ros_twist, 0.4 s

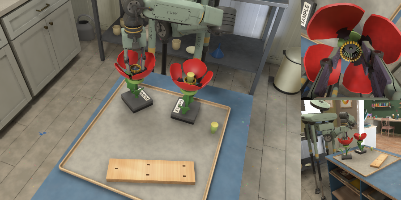R 625 -5 203, 1 1 -100, 49 -87 0, 43. Base. Camera 1371 353 816, -67 -27 -70, -37 93 0

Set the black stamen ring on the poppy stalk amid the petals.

twist: {linear: {x: 0.000, y: 0.000, z: -0.014}, angular: {x: 0.00, y: 0.00, z: 0.00}}
gripper: {position: 0.041}
cmd_vel: {linear: {x: 0.000, y: 0.000}, angular: {z: 0.000}}
